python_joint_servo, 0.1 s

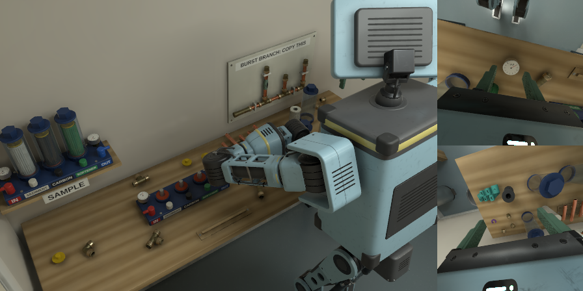R joints 108 65 -87 112 -82 98 -131, 402 -332 270, 0 1 -100, 0 100 1, 110. L joints 73 31 -88 130 65 -96 97, 268 88 80, 0 0 -100, 1 100 0, 56. Torso joints 509. Base. Camera -504 877 1190, 64 -39 -67, -54 -84 -2
right.servo_j([1.892, 1.128, -1.524, 1.961, -1.430, 1.714, -2.294])
right.gripper.move(0.110)
left.servo_j([1.279, 0.534, -1.531, 2.273, 1.142, -1.674, 1.701])
left.gripper.move(0.056)
torso.move(0.509)
base.move(0.000, 0.000, 0.000)

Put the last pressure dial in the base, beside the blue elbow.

right.servo_j([1.892, 1.129, -1.524, 1.961, -1.430, 1.714, -2.294])
left.servo_j([1.259, 0.535, -1.549, 2.257, 1.109, -1.655, 1.690])
